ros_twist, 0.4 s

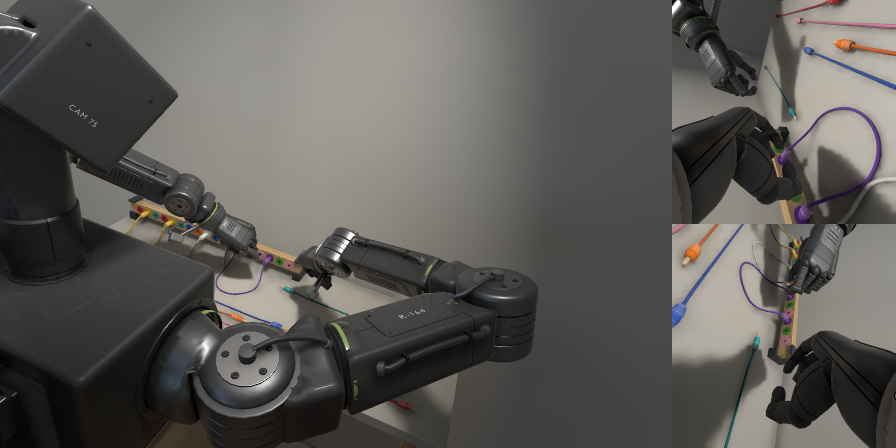R 537 -121 75, 41 -16 -90, 42 91 3, 10, tips 14 23 90, 14 56 92, 5 37 63, -8 34 55, -18 33 50. L 545 67 63, 51 -2 -86, 0 100 -3, 10, tips 14 -23 90, 14 -56 91, 6 -37 62, -8 -33 55, -18 -33 50. Base. Camera -172 -333 647, 84 23 -50, 35 -92 16

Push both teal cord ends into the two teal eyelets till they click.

right_twist: {linear: {x: -0.014, y: -0.232, z: -0.002}, angular: {x: 0.06, y: 0.10, z: -1.02}}
right_gripper: {position: 0.010}
right_thumb: {thumb_x: 0.000, thumb_y: 0.000, thumb_z: 0.000}
right_index: {index_x: 0.000, index_y: 0.000, index_z: 0.000}
right_middle: {middle_x: 0.000, middle_y: 0.000, middle_z: 0.000}
right_ring: {ring_x: 0.000, ring_y: 0.000, ring_z: 0.000}
right_little: {little_x: 0.000, little_y: 0.000, little_z: 0.000}
left_twist: {linear: {x: -0.022, y: -0.114, z: 0.011}, angular: {x: 0.01, y: -0.09, z: 0.00}}
left_gripper: {position: 0.002}
left_thumb: {thumb_x: 0.000, thumb_y: -0.005, thumb_z: 0.001}
left_index: {index_x: 0.001, index_y: 0.014, index_z: 0.001}
left_middle: {middle_x: 0.000, middle_y: 0.000, middle_z: 0.000}
left_ring: {ring_x: 0.000, ring_y: 0.000, ring_z: 0.000}
left_little: {little_x: 0.000, little_y: 0.000, little_z: 0.000}
cmd_vel: {linear: {x: 0.000, y: 0.000}, angular: {z: 0.000}}
